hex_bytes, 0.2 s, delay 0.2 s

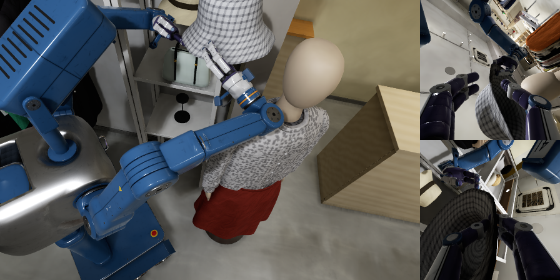R 43 392 549, -65 -35 67, -46 -52 -72, 0, tips 0 -7 144, 12 5 146, -12 4 146. L -55 442 663, 41 -30 -86, 76 64 14, 38, tips 0 28 146, 12 -27 147, -12 -27 147. Camera 2036, 9 83 56, 99 -10 0

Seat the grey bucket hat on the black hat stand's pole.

800800800800800800FFF8008008008008008008008008007C980583F8357B3827B2D800800800800800800800800800
